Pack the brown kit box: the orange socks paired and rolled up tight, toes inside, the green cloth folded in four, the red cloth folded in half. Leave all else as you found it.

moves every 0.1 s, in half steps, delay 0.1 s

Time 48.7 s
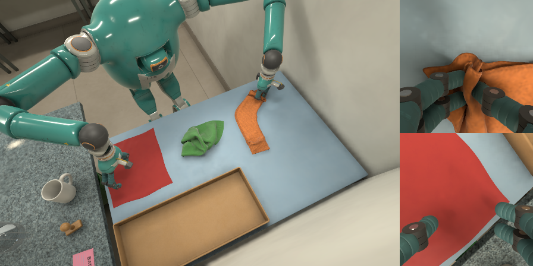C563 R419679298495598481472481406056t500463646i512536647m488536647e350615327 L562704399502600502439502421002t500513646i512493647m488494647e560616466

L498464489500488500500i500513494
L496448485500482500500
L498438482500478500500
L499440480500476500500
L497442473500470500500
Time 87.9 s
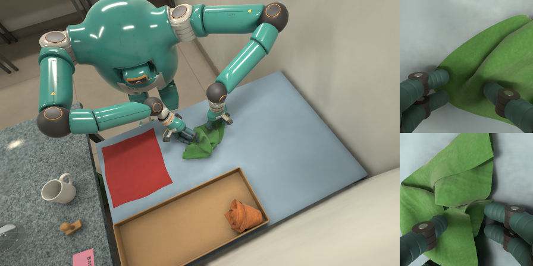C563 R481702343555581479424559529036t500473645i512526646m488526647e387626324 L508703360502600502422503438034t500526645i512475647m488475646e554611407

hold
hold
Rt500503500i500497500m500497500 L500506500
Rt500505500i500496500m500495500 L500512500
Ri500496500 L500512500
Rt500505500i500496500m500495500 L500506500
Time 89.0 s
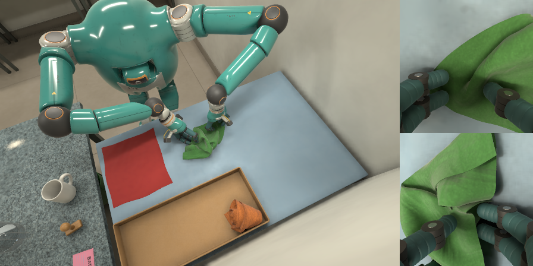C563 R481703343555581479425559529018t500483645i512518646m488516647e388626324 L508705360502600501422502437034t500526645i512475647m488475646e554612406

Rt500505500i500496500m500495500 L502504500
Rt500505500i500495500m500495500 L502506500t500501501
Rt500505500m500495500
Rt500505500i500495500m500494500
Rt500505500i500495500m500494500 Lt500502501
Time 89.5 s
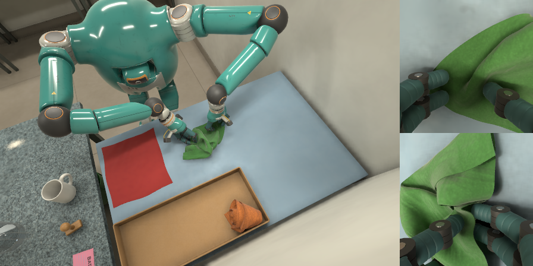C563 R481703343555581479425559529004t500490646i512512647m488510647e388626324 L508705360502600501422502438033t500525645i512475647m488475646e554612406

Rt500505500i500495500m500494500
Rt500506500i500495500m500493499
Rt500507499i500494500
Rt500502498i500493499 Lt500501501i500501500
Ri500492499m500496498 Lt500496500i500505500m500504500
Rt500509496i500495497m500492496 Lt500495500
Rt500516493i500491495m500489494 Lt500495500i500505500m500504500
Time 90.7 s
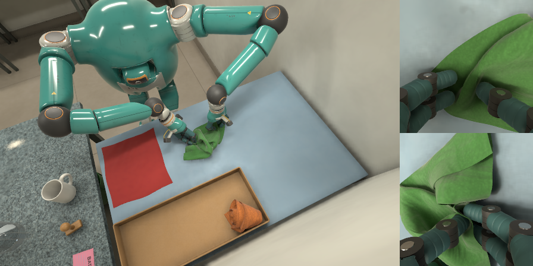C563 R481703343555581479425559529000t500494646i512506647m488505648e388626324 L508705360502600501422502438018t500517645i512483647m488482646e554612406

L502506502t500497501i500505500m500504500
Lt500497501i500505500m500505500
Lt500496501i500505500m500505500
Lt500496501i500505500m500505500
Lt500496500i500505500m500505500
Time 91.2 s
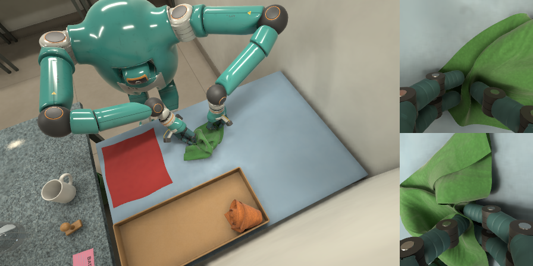C563 R481703343555581479425559529000t500494646i512506647m488505648e388626324 L508705360502600501422502437006t500512645i512490647m488488647e554612406

Lt500496500i500505500m500505500
Lt500496500i500505500m500505500
Li500505500m500505500
Lt500501500i500505500m500506500
Li500501499m500506499
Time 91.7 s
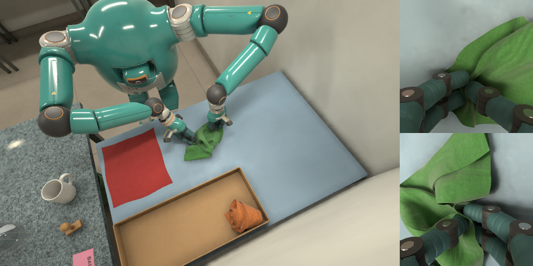C563 R481703343555581479425559529000t500494646i512506647m488505648e388626324 L508705360502600501422502437000t500508646i512495647m488493647e554612406

Lt500496498i500504498m500504498
L500506500t500489496i500508496m500506496
Lt500484493i500512494m500510494
L502506502500500500500t500484492i500513494m500511494
hold
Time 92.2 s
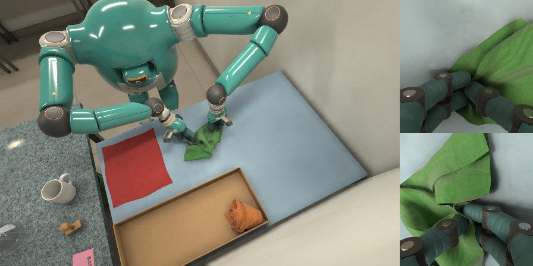C563 R481703343555581479425559529000t500494646i512506647m488505648e388626324 L508705360502600501422502438000t500507645i512496647m488495646e554612406

hold
Lt500485493
R500484500 L502488502
R500454500 L502458502
R500448500 L500450500
R500472500 L498474500
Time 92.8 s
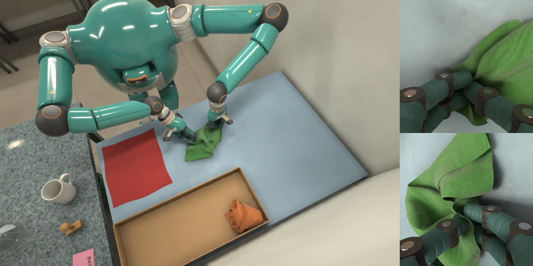C563 R481698342555581479425559529000t500494646i512506647m488505648e387623324 L508701360502600501422502437000t500506645i512497646m488495646e554611408

hold
hold
hold
R494490501500502500500 L500488500498494500500
R486480499502504502500e492476500 L500476498496486499500
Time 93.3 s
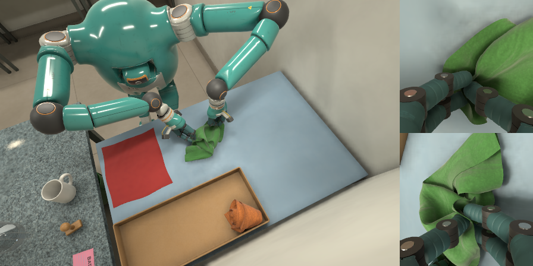C563 R481695342555581479424559529000t500494646i512506647m488505648e386621324 L508698360502600501422502437000t500506645i512497646m488495646e554610409

R476464497502506502500e484462500 L499460496494476499500
R470454495501508504500 L499448496492470500500
R466448494503508505500 L499440496490466500500
R464448496503508505500 L497440495490466498500
R464446496503508505500 L497440495492466498500
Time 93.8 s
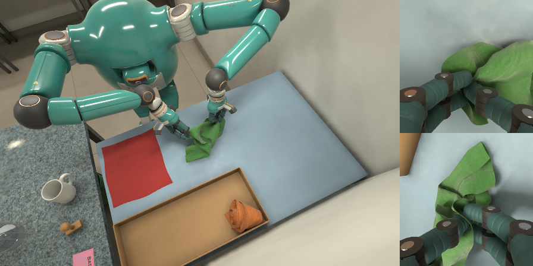C563 R475685341551583477425556534000t500494646i512506647m488505648e381611324 L508686359503600495438498421000t500506645i512497646m488495646e555606415

R467446492503510505500e472450508 L500440492490466498500
R477442483502510502500 L506436483488472497500
R491438469502512502500 L512434472488480497500
R507430452502514502500 L520430457487488495500e494478501
R520426441500516502500 L527430445485496493500e491478494
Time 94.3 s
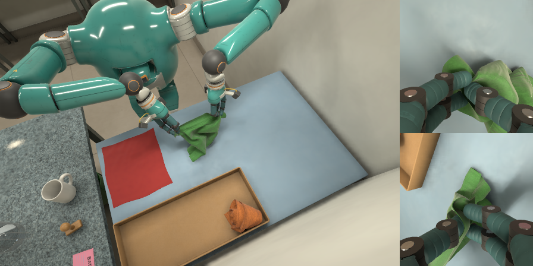C563 R468669337547584474427553542000t500494646i512505647m488505648e374600326 L508669355507599486462490408000t500506645i512497647m488496646e554602418

R523424433500516500500 L532428440485500493500
R525426434500516500500 L533428438484500490500
R526424432500518500500 L533424436484500490500
R526424432500518502500 L533426436484500490500
R526428430500518502500e531476517 L533432436484500490500
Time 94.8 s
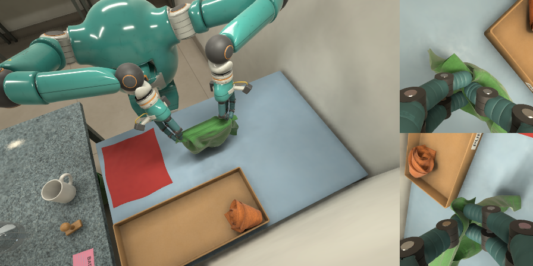C563 R475649321542585468434553553000t500494646i512505647m488505648e376592329 L515648338513595472463478410000t500506645i512497647m488496646e552597415

R529434427498516500500e537482517 L536438432483500492500
R531450419498516500500e546494515 L540452425485500493500
R532468411498516500500 L544470416486500491500
R536480404498516500500 L545482410488500491500
R536486406498514500500 L544488414489500493500e483496459
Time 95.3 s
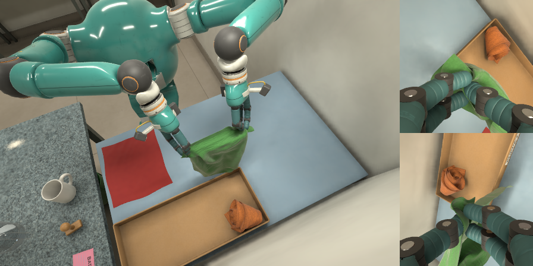C563 R484633301537585462442553562000t500494646i512505647m488505648e388590333 L524633318519589458461468414000t500506645i512497647m488496646e549594407

R525490426498512500500 L538494433491500494500
R516494448498508502500 L529496455493500494500
R505498470498506502500 L517498477
hold
L506504499
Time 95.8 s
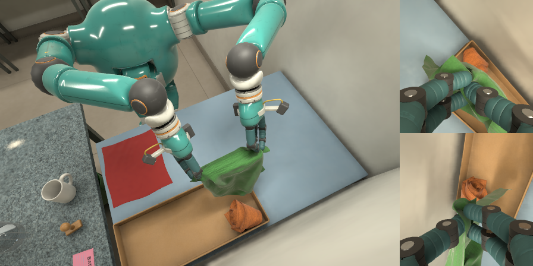C563 R491630285533585459447552566000t500494646i512505647m488505648e404595338 L531630302522585452460463416000t500506645i512497647m488496646e545594399

hold
R495502493
hold
hold
hold
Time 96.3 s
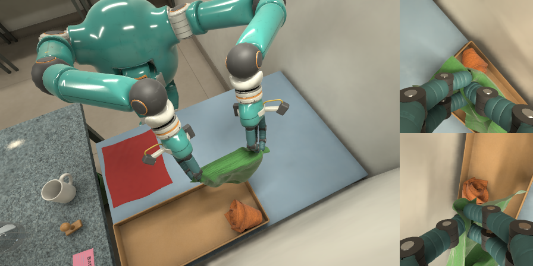C563 R491630285533585459447553566000t500494646i512505647m488505648e404595338 L531630302522585452460463416000t500506645i512497647m488496646e545594399

hold
hold
hold
hold
hold
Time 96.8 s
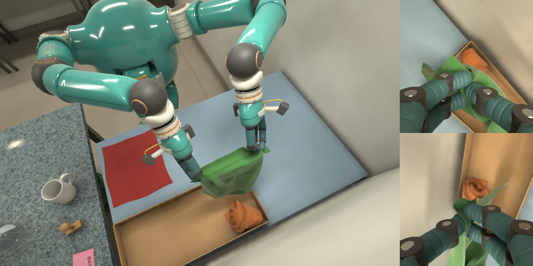C563 R491630285533585459447553566000t500494646i512505647m488505648e404595338 L531630302522585452460463416000t500506645i512497647m488496646e545594399

hold
hold
hold
hold
hold
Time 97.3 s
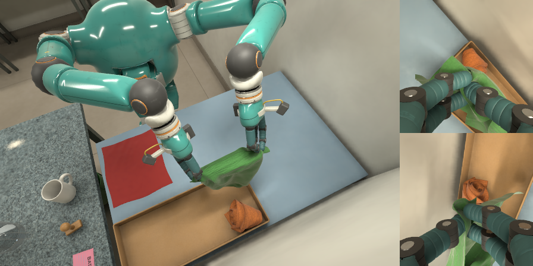C563 R491630285533585459447553566000t500494646i512505647m488505648e404595338 L531630302522585452460463416000t500506645i512497647m488496646e545594399

hold
hold
hold
hold
hold
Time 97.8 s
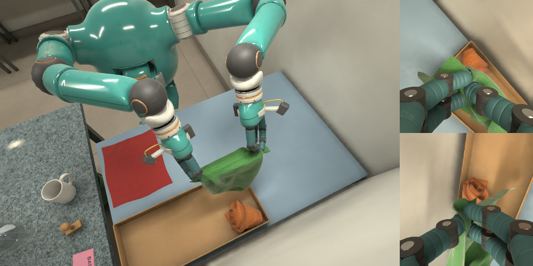C563 R491630285533585459447553566000t500494646i512505647m488505648e404595338 L531630302522585452460463416000t500506645i512497647m488496646e545594399

hold
hold
hold
hold
hold
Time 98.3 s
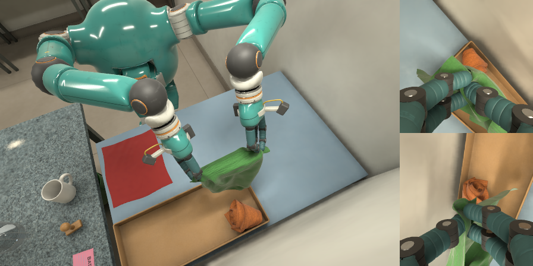C563 R491630285533585459447553566000t500494646i512505647m488505648e404595338 L531630302522585452460463416000t500506645i512497647m488496646e545594399

hold
hold
hold
hold
hold
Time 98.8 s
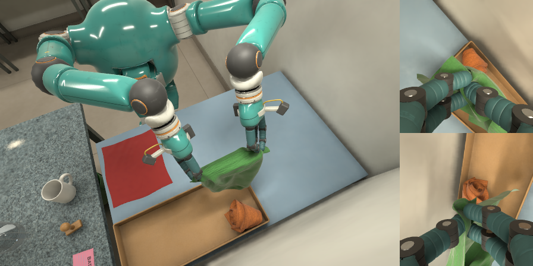C563 R491630285533585459447553566000t500494646i512505647m488505648e404595338 L531630302522585452460463416000t500506645i512497647m488496646e545594399

hold
hold
hold
hold
hold
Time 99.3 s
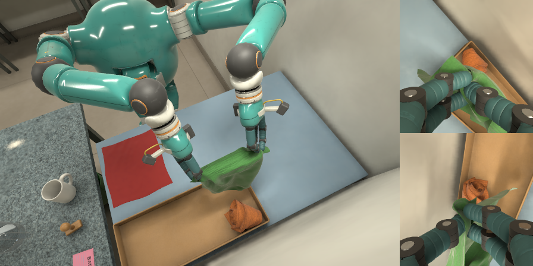C563 R491630285533585459447553566000t500494646i512505647m488505648e404595338 L531630302522585452460463416000t500506645i512497647m488496646e545594399

hold
hold
hold
hold
R495518495 L506520501
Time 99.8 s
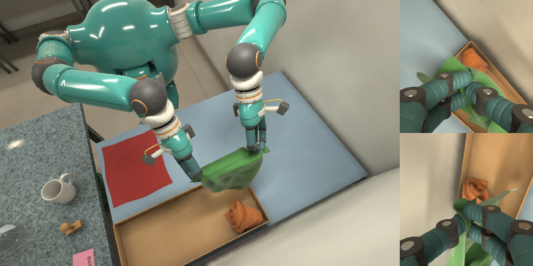C563 R491630285533585459447553566000t500494646i512505647m488505648e404595338 L531630302522585452460463416000t500506645i512497647m488496646e545594399

R495536497 L505538505
R493558505 L501560513504498499500
R491572514 L495576521508498500500
R481578531 L487582538510500502500
R473576547498500502500 L482576553510500502500
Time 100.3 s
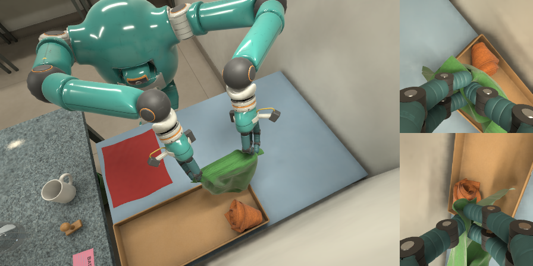C563 R490643288533585459447553566000t500494646i512505647m488505648e400598334 L529643305522587455461466415000t500506645i512497647m488496646e547597400

R468574560 L478572563512500503500
R467572564 L477572567513500505500e513508525
R467570564 L474570568517500506500
R467568566 L474568568521500507500
R466568568 L476568570523500509500
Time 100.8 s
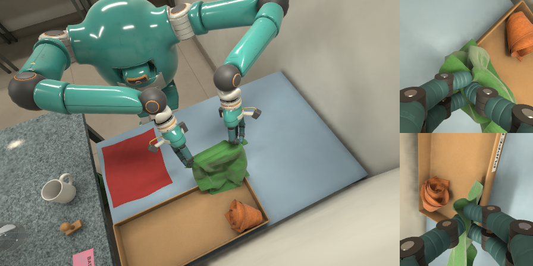C563 R482661305533584458447554566000t500494646i512505647m488505648e389598330 L522662323517592465462474411000t500506645i512497647m488496646e551600406

R466566570 L474566570523500509500
R466564570e495510495 L474564570524500510500
R464562570e501510496 L474562568524500510500
R466560570503498503500e505516497 L474560570523500509500
R466558570e505520495 L473558572523500509500
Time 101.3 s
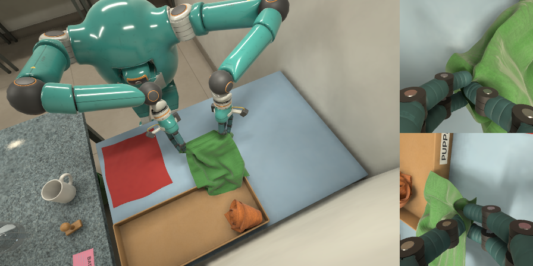C563 R473678325533585458447553566000t500494646i512505647m488505648e387601328 L514678341509598485464489407000t500506645i512497647m488496646e553604408

R466556568503496505500e511520496 L473554572521500509500e503508505
R468552567503496505500e516520500 L472552570521502509500
R469550565505496505500 L475552566519502506500
R470552561505496505500 L478552563515500505500
R476550552507496506500 L479550555
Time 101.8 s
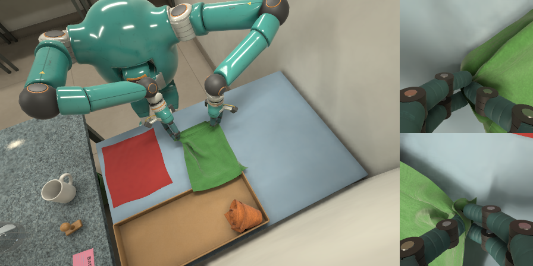C563 R465691343532587462442549565000t500494646i512505647m488505648e390606328 L506692360501600502464502407000t500506645i512497647m488496646e554607409

R481546541507496506500 L484546545
R482544535507496506500e516526502 L487544538500502498500
R483542531506498508500 L488542534497502497500
R486532524505498505500 L491532529
R490522516503498503500 L493522521498500500500
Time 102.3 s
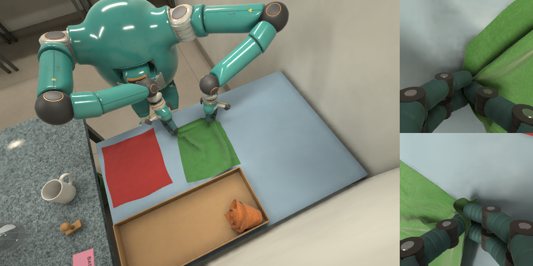C563 R460702354529591469438542566000t500494646i512505647m488505648e394614327 L501703370501600502464502407000t500506645i512497647m488496646e555612409

R494514509
hold
L503504503
hold
Rt500520489 Lt500486493
Rt500511493i500494495m500491494 Lt500493496i500504497m500504498
R496502501t500494498i500508499m500507498 L503502505502502498500t500508499i500490499m500490500
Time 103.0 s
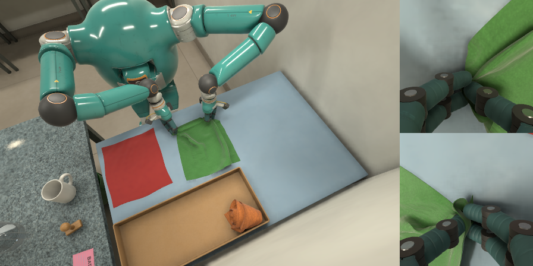C563 R460704356528591470437541566000t500494646i512505647m488505648e395616327 L500705372501600501465501406000t500506645i512497647m488496646e555613409

R495500503t500482499i500517500m500517499 L503502507504502499500t500517501i500481500m500481501
R495500505t500480500i500519501m500519500 L502502509t500519501i500479500m500480501
R496498507m500515500 L501502506504500499500i500486501
R496498507t500494500i500507500m500507500 L501500506t500506500m500494500
R496500507i500504500 L501498506504502499500t500501500
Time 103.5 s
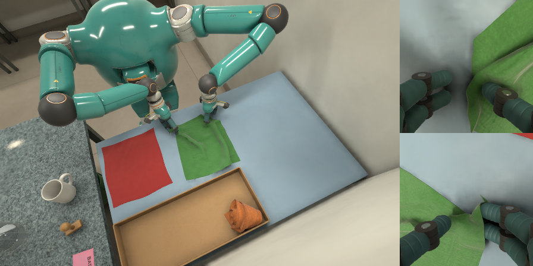C563 R459704357528591470437541566031t500475645i512522646m488523647e395616327 L501705373502600504464505407032t500525646i512477647m488476647e555613409

R496500507502500502500i500503500 L500498508504502499500
R496498507 L501500506504500499500
R497498505i500503501 L501500506504500499500
R497498505i500501501 L501498506
R496498507i500499500 L501498506504500499500
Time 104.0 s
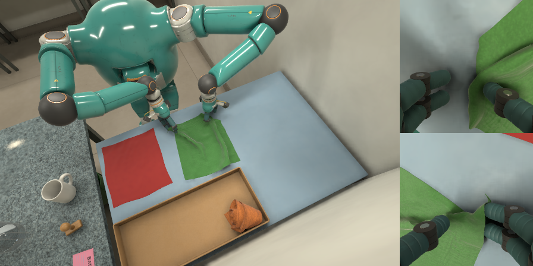C563 R457703358527592470437540566033t500474645i512525647m488524647e395615328 L501704375503600508464508407033t500526646i512476647m488476647e555613408

R496492507 L503494507505500497500
R496486507 L503486507505500497500
R494472507e494474501 L502470509507500497500
R494462507e491462502 L502458509509500498500
R495464505 L501462506509500498500
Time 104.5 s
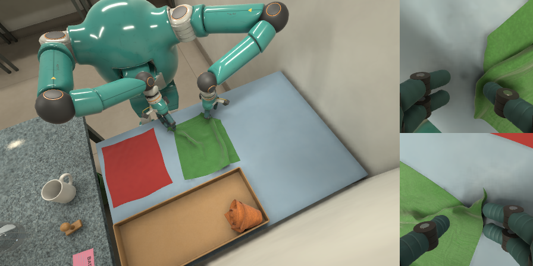C563 R456699360527592470437540566033t500474645i512524646m488524647e395613328 L502700378505599513464514408033t500526646i512476647m488476647e555611409

R497474505 L501474504507500497500
L502486500
R500496500
L500500500
R500500500
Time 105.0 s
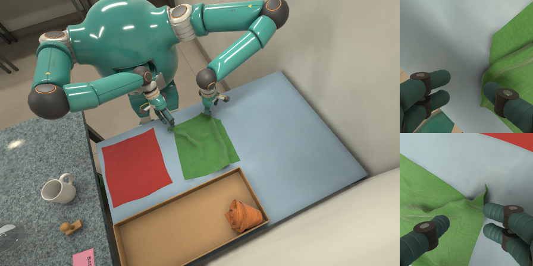C563 R456694361527592470437540566033t500474645i512524646m488524647e394608329 L502694378507598516464518408033t500526646i512476647m488476647e554609410

R500500500500498500500t500499500i500501500 L498500498500502500500t500501500i500499500m500499500
R506502501503488503500 L500500484500508500500
R514502501505478505500 L502502464498514502500e489496475
R526502504508464510500 L504502437495524503500
R533502508511450515500 L503500415495532503500
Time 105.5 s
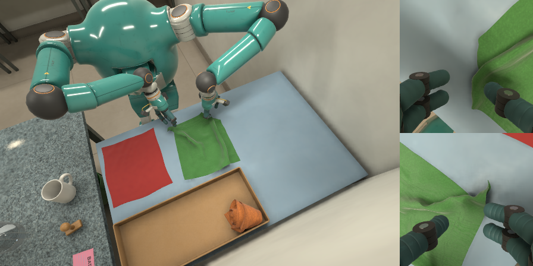C563 R458694362528593476428537559034t500474645i512525646m488524647e393608328 L502695373507599515457517411034t500526646i512475647m488475647e553609407

R537502508510444519500 L503500404495536503500
R539502509510440521500e526496512 L504502402495538505500
R541500509508440520500 L505502405495538505500
R541502511504440519500 L505500405495538505500e477504456
R539504511501440521500 L504500402494538507500e477504458
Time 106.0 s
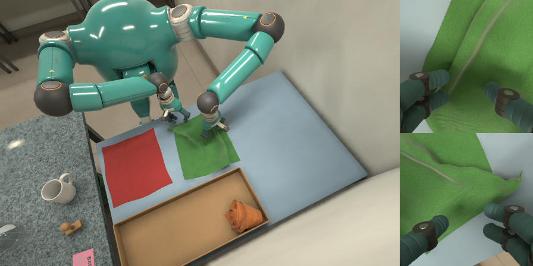C563 R468695364517598497403517515034t500474645i512525646m488524647e398607330 L503695346507599508428511431034t500526646i512475647m488475647e548610394

R539504511499442520500 L504502402494538507500e473510455
R539504511498444520500 L505504407495536505500
R537506510496450518500 L504506411495532505500
R528518511497464512500 L503516425497524503500
R523524507499480506500 L503524441498514502500
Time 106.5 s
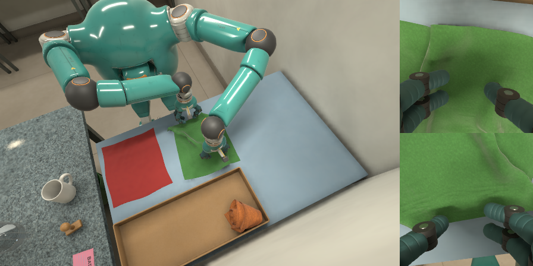C563 R478697368499600500406499466034t500474645i512525646m488524647e413612338 L504696321503600502410504457034t500526646i512475647m488475647e541614381

R516524504500492502500 L501522459
R510518502 L501518476
R504510501 L500510490
hold
L500500500500500500500
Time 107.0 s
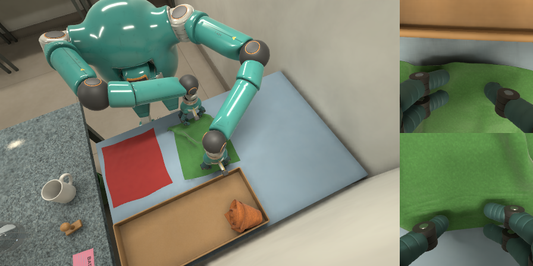C563 R481701368498600499408498460034t500474645i512525646m488524647e417617341 L504701313503600501408503461034t500526646i512475647m488475647e536619375

hold
hold
R500508498 L500506500
R500516498 L502514500
R500520500 L502520500
R500520500 L502520500
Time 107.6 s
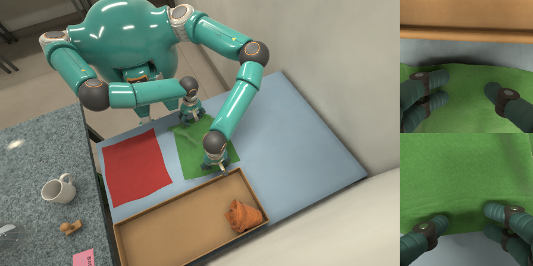C563 R481704368498600499408498460034t500474645i512525646m488524647e418618341 L505703313503600501408503461034t500526646i512475647m488475647e536619375

R500516500 L500514500
R500510500 L500508500
L500506500
R500506500500502502500
Rm500501500 L500504500500500500500
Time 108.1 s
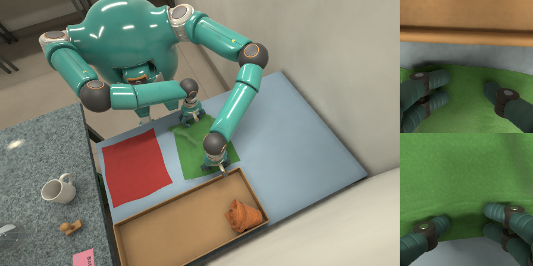C563 R481706368498600499408498460034t500474645i512525646m488525647e418620341 L504705313503600501408503461033t500526645i512475647m488475647e536621374

Rt500499501 Lt500501500
L502504500
L502506500
hold
Rt500498501 L502506500t500502501
L502508500
hold
Rt500497501
Rt500497502
Lt500503502
Rt500502501i500496500m500496500 Lt500498501i500505500m500505500
Rt500505500i500495500m500495500 Lt500496501
